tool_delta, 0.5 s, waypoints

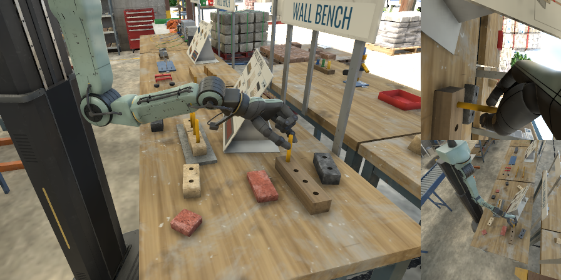R 210 390 674, 63 61 -49, 66 -8 75, 8, tips 20 37 149, 21 74 151, 8 52 89, -13 48 80. Base. Camera 1359, -2 49 87, 100 4 0

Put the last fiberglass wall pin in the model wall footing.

R503500502500501500492t499506500i501491500m500500500r500500500 B500500500
